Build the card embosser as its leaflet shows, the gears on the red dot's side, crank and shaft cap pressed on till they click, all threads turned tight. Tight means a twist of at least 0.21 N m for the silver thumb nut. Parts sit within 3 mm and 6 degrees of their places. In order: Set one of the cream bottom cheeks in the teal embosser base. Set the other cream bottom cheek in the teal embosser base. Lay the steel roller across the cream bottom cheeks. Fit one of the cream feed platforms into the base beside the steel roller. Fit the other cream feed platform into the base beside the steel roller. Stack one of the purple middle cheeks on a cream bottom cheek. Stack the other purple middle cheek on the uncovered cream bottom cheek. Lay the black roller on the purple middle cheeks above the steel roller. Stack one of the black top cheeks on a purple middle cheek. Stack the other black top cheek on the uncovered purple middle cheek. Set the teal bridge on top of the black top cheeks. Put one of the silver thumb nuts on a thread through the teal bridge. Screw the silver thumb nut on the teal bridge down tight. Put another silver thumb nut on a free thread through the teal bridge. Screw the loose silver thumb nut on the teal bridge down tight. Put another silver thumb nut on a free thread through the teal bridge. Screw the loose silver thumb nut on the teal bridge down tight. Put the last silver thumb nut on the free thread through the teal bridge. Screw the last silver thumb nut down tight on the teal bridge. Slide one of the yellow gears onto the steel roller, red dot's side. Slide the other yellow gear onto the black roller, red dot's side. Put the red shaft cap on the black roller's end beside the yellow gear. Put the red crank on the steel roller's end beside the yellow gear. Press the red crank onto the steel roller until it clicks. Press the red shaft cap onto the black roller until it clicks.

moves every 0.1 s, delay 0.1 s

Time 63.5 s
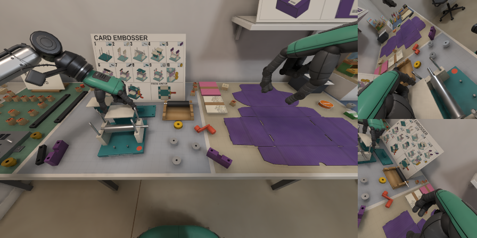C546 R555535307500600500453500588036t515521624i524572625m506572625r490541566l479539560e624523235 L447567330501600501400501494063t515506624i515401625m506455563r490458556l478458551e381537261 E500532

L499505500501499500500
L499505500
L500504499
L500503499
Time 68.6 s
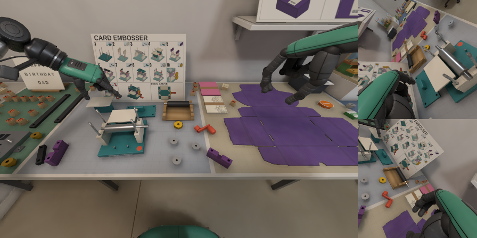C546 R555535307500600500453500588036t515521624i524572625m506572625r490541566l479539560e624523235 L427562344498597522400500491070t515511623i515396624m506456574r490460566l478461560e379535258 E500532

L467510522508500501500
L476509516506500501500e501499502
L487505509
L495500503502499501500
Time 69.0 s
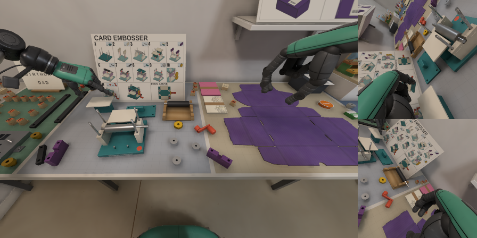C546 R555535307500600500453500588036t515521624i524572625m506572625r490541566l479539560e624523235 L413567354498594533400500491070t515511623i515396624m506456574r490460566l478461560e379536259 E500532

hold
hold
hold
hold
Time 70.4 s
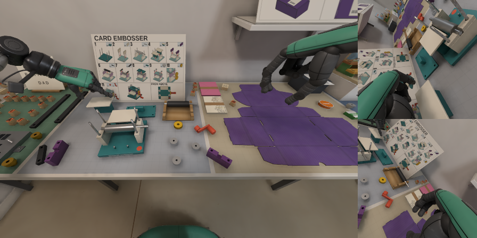C546 R555535307500600500453500588036t515521624i524572625m506572625r490541566l479539560e624523235 L412571355497594534400500492070t515511623i515396624m506456574r490460566l478461560e379537259 E500532

L500513502
hold
L500500500
L501500499
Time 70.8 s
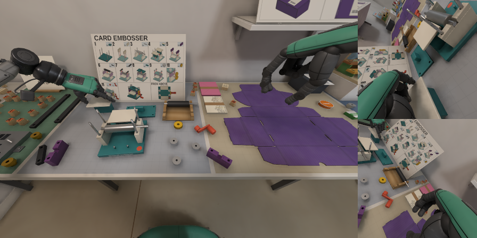C546 R555535307500600500453500588036t515521624i524572625m506572625r490541566l479539560e624523235 L412577356497594534400500492070t515511623i515396624m506456574r490460566l478461560e380539259 E500532

hold
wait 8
Lt500491501i500509501
hold
Lt499492501i500506501
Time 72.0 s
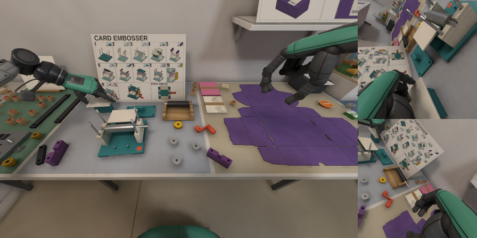C546 R555535307500600500453500588036t515521624i524572625m506572625r490541566l479539560e624523235 L412577356497594534400500492067t515509624i515398625m506456574r490460566l478461560e380539259 E500532

Lt499489502i500510502m500500499l501500499
Lt500480503i501522504m500500497r500500497l501500497
Lt501470502i501532503
Lm500500497r500500497
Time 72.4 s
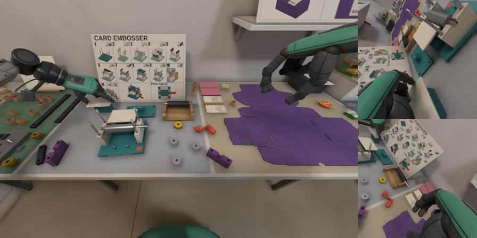C546 R555535307500600500453500588036t515521624i524572625m506572625r490541566l479539560e624523235 L412577356497594534400500492063t515506624i515400625m506456573r490460565l479461559e380539259 E500532

Li501530502m500500497r500500497l501499497
Lt502469501m500500497
Lm500500497r500500497
Lm500500497r500500497l500500498
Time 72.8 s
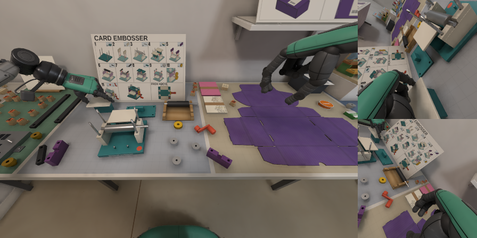C546 R555535307500600500453500588036t515521624i524572625m506572625r490541566l479539560e624523235 L412577356497594534400500492062t515506624i515401625m506456569r490460561l479460555e380539259 E500532

L500495500
L500484500m500500497r500499497l500500498
L501469500500501500500
L504458499500502500500
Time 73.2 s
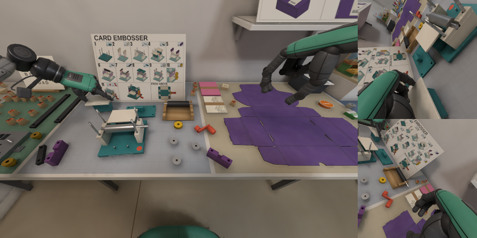C546 R555535307500600500453500588036t515521624i524572625m506572625r490541566l479539560e624523235 L412573356497594534400500492062t516506624i515401625m506456565r490459558l479460553e380539259 E500532

L508452498500503500500t500470501m500499498r499499499l500499499
L511451497500504500500
L514452496500505500500e506483510
L516453495500505500500r500498499l500499499
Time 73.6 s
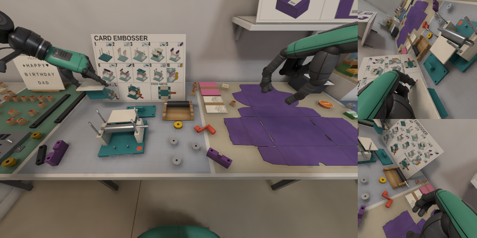C546 R555535307500600500453500588036t515521624i524572625m506572625r490541566l479539560e624523235 L415554355499594534400500497063t516506624i515401625m506455563r490458557l478459552e382534263 E500532

L516453495500505500500
L516454495500505499500
L514460496500504499500
L511468497500503500500
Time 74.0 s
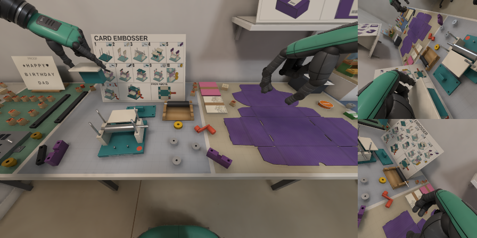C546 R555535307500600500453500588036t515521624i524572625m506572625r490541566l479539560e624523235 L422535353502594535400500504063t516506624i515401625m506455563r490457556l478458551e385527268 E500532

L507478498500503500500
L503489499
hold
hold
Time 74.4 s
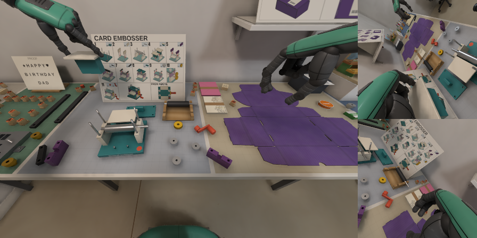C546 R555535307500600500453500588036t515521624i524572625m506572625r490541566l479539560e624523235 L424528352503594534400500507063t516506624i515401625m506455563r490457556l478458551e388524271 E500532

B499498501
B496493506
B492484514
L502498498 B487475522
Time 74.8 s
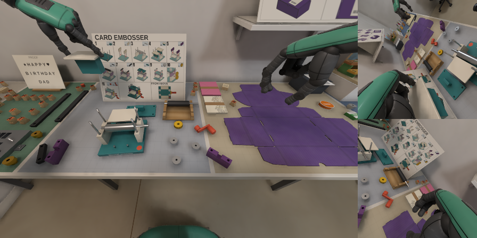C546 R556535307500600500453500588036t515521624i524572625m506572625r490541566l479539560e624523234 L425528352503594534400501507063t516506624i515401625m506455563r490457556l478458551e389524271 E500532

B483467528
B480461534
Lt499470501 B478455538
B477452541
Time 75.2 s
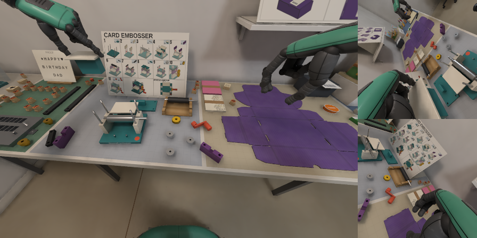C546 R555535307500600500453500588036t515521624i524572625m506572625r490541566l479539560e624523235 L425528352503594534400500507063t516506624i515401625m506455563r490457556l478458551e389524271 E500532

B476451542
B476452542
B477455539
B480459535
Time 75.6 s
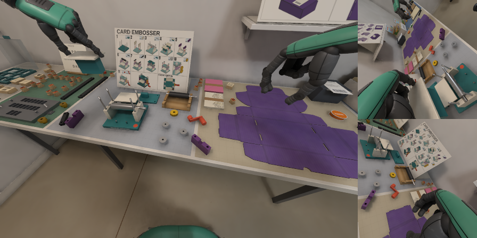C546 R555535307500600500453500588036t515521624i524572625m506572625r490541566l479539560e622523234 L424528352503594535400500507063t515506624i515401625m506455563r490457556l478458551e387524274 E500532

B483465530
B486473525
B490481517
B495490509
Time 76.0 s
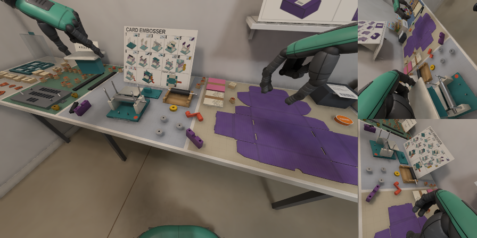C546 R555535307500600500453500588036t515521624i524572625m506572625r490541566l479539560e623523235 L424528352503594535400500507063t515506624i515401625m506455563r490457556l478458551e387524272 E500532

hold
hold
hold
hold
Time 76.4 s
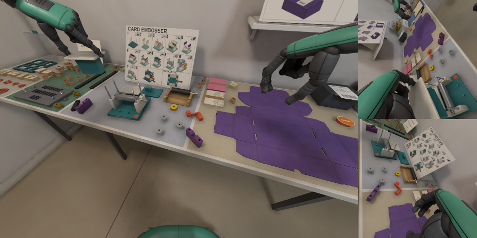C546 R555535307500600500453500588036t515521624i524572625m506572625r490541566l479539560e624523235 L425528352503594535400500507063t515506624i515401625m506455563r490457556l478458551e388524271 E500532

hold
hold
hold
hold
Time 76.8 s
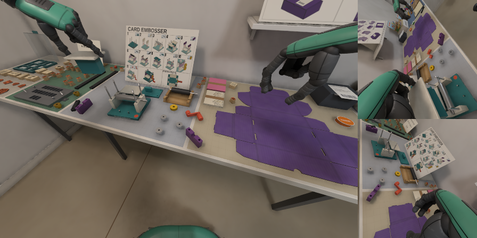C546 R555535307500600500453500588036t515521624i524572625m506572625r490541566l479539560e624523235 L424528352503594535400500507063t515506624i515401625m506455563r490457556l478458551e388524271 E500532

Lt501469501
hold
L501501499
L506511496500502500500
L511522493500504500500
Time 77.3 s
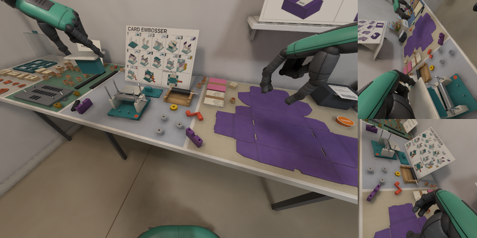C546 R555535307500600500453500588036t515521624i524572625m506572625r490541566l479539560e624523235 L425528352503594535400500507063t515506624i515401625m506455563r490457556l478458551e388524271 E500532

L516533490500506500500
L520539490500506500500
L523543492500507500500
L522545495500507500500e497516495
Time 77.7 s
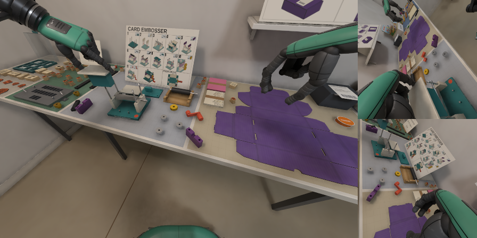C546 R555535307500600500453500588036t515521624i524572625m506572625r490541566l479539560e624523235 L430538349505594534401500513063t515506624i515401625m506455563r490457556l478458551e385530268 E500532

L514547498500505499500e496514493
L506545500500503499500
L502538500
L501528499
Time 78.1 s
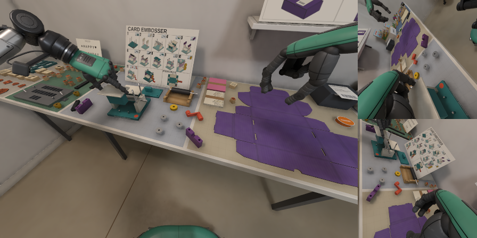C546 R555535307500600500453500588036t515521624i524572625m506572625r490541566l479539560e624523235 L437560348508594534402500522063t515506624i515401625m506455563r490457556l478458551e384537265 E500532

L500515499
Lt502469502
hold
hold
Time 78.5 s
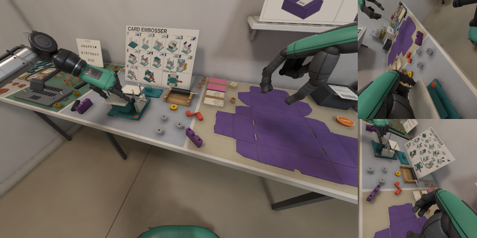C546 R555535307500600500453500588036t515521624i524572625m506572625r490541566l479539560e624523235 L438568348508594534402501522063t515506624i515401625m506455563r490457556l478458551e383539264 E500532

hold
hold
L500498500
hold
hold
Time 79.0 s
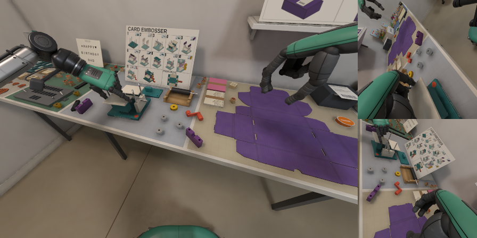C546 R555535307500600500453500588036t515521624i524572625m506572625r490541566l479539560e624523235 L437568348508594534402501522063t516506624i515401625m506455563r490457556l478458551e383539264 E500532

hold
hold
L500502500501500501500
L500504500
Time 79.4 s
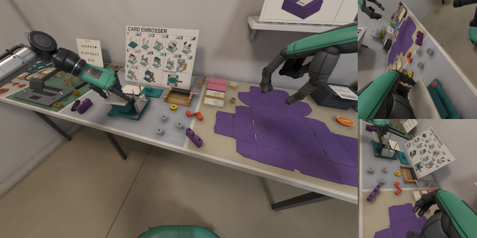C546 R555535307500600500453500588036t515521624i524572625m506572625r490541566l479539560e624523235 L437567348508594534402501522063t516506624i515401625m506455563r490457556l478458551e383539264 E500532

L500504499501501501500
L500503499501501501500
L500503500
L500504500
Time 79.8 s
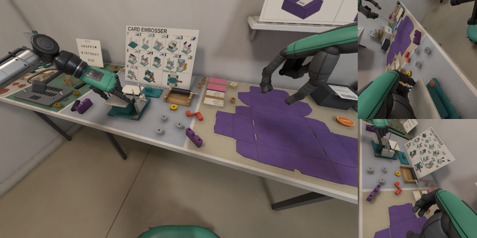C546 R555535307500600500453500588036t515521624i524572625m506572625r490541566l479539560e624523235 L438569348507593535403499523063t516506624i515401625m506455563r490457556l478458551e383540264 E500532

L500503500
L500503500
L500504500
L500505499
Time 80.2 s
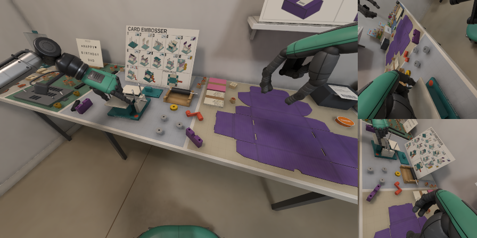C546 R555535307500600500453500588036t515521624i524572625m506572625r490541566l479539560e624523235 L437571348507593535403499523063t516506624i515401625m506455563r490457556l478458551e383540264 E500532

L500504499t500469501
L500503500
L500502500
hold
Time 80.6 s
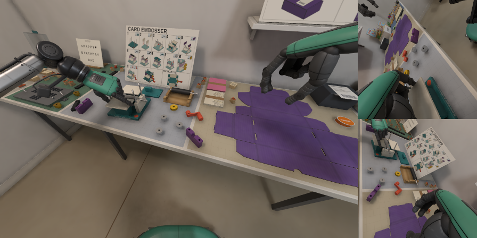C546 R555535307500600500453500588036t515521624i524572625m506572625r490541566l479539560e624523235 L438573348507593535403499523063t516506624i515401625m506455563r490457556l478458551e383541264 E500532

hold
Lt500479502i501521503
Lt500494501i500506501
Lt500501500i500499500
Lt500501500i500499500
Lt500501500i500499500
Lt500502500i500499500
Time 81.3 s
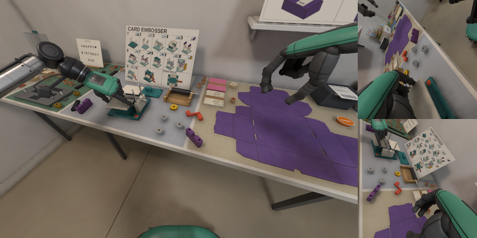C546 R555535307500600500453500588036t515521624i524572625m506572625r490541566l479539560e624523235 L437573348507593535403499523067t516508624i515398625m506455563r490457556l478458551e383541264 E500532

Lt500502499i500498499
hold
Lt500501500m500501504r500502502l501502502
hold
Li501496499r500501502l500501501
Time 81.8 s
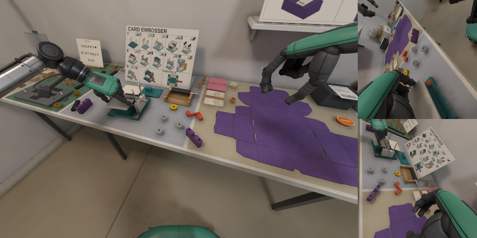C546 R555535307500600500453500588036t515521624i524572625m506572625r490541566l479539560e624523235 L437573348507593535403499523068t516511623i515399625m506456564r490457556l478459551e383541264 E500532

Lr500500501l500500501
Lr500500501
Li500499500m500500503r500500502l500500503
L500497500m500500505l501500503
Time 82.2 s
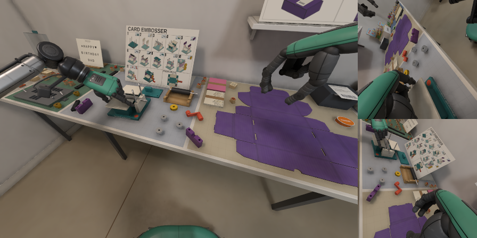C546 R555535307500600500453500588036t515521624i524572625m506572625r490541566l479539560e624523235 L437573348507593535403499523070t515511623i515395624m506456567r490458558l478460553e383541264 E500532

L500486500m500500505r500500502l501501503
L500473500m500500504r500500502l501501503
L500462500r500500502
L500459499m500500502r500500502e502485506
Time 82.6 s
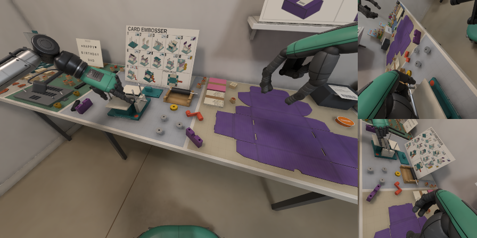C546 R555535307500600500453500588036t515521624i524572625m506572625r490541566l479539560e624523235 L437568348507593535403499523070t515511624i515396624m506456572r490459561l479461556e383540264 E500532

L501463499r500500502l500500502
L500472500r500500502
L500485500r500500502
L500494500
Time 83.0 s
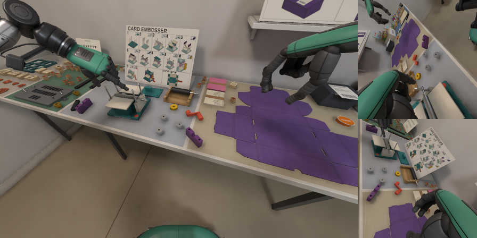C546 R555535307500600500453500588036t515521624i524572625m506572625r490541566l479539560e624523235 L437553348507593535403499523070t515511624i515396624m506456574r490459564l479461559e385534267 E500532

Lr500501501
Lr500501501
L503500498t500498500i500504501r500501501
L514501493498503502500t500496501
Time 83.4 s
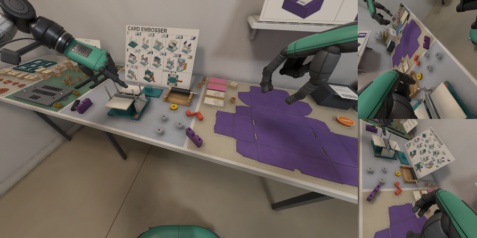C546 R555535307500600500453500588036t515521624i524572625m506572625r490541566l479539560e624523235 L437551348507593535403499523070t515511624i515396624m506456574r490459565l479461559e385534267 E500532

L527502486495507503500t500495501i500505501
L540504481492511505500t499498500i499501500
L548506478491513506500
L552508478490514506500i500499500e524498523
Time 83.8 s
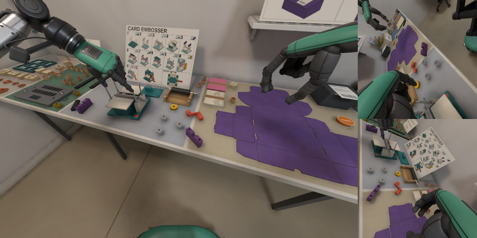C546 R555535307500600500453500588036t515521624i524572625m506572625r490541566l479539560e624523235 L447553342506596529405496531062t516506624i515401625m506456574r490460566l479461559e388534271 E500532

L552509478490514506500e527497524
L552511479490514506500e531499525
L553514480490514506500e536503525
L553515482490514505500e540503524
